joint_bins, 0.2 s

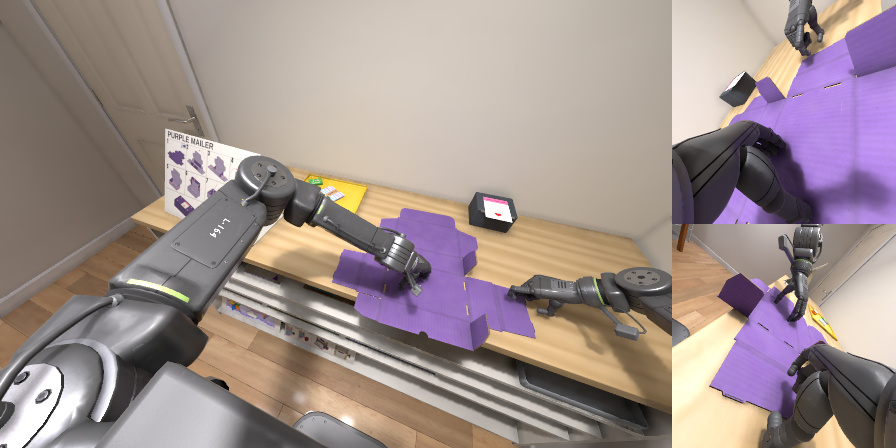R joints 72 53 -94 59 138 -64 -93, 552 -319 19, 2 12 -99, 19 97 12, 32, tips 13 9 91, 13 70 92, 5 37 62, -8 34 56, -18 33 50. L joints 90 15 -121 93 47 -36 68, 522 -47 14, 1 0 -100, -77 63 -1, 70, tips 11 3 104, 17 -80 105, 3 -79 104, -10 -81 102, -23 -80 90. Torso joints 752. Base. Camera 127 29 566, 67 26 -70, 37 -93 0

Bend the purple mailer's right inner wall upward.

124 125 128 125 127 131 126 101 128 128 128 128 128 128 128 128 128 128 128 128 128 128 128 128 128 128 128 128 128 128 215 128 128 128 128 128 128 128 128 128 128 128 128 128 128 128 128 128 128 128
